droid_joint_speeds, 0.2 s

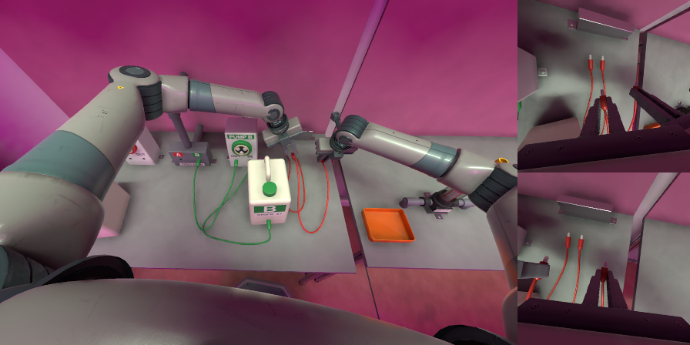R joints 64 35 -84 98 52 -71 55, 679 -159 81, 34 8 -94, 19 -98 -1, 14. L joints 81 20 -104 87 84 -50 88, 650 -36 112, 10 -38 -92, 30 -87 39, 14. Torso joints 855. Base. Camera 129 11 729, 56 10 -82, 17 -99 0

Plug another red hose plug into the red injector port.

[0.27, 0.10, 0.12, 0.20, 0.24, -0.20, 0.01, 1.00, 0.38, 0.20, -0.03, 0.31, -0.13, -0.24, 0.23, 1.00, -0.003, 0.000, 0.000, 0.00]
